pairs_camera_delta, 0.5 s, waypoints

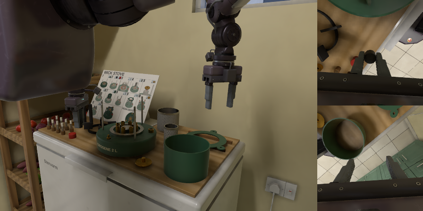R 192 -4 680, -2 97 25, 94 -7 34, 69. L -334 77 907, -1 97 26, -13 25 -96, 24. Base. Camera 407, 2 -97 -25

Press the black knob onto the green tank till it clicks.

R: position x=+0 y=+0 z=+0 | L: position x=+69 y=-33 z=-82 rotation rx=+0.0 ry=-7.2 rz=-1.4 grip=-24 | base forward=+0 left=+0 turn_left=+0.0
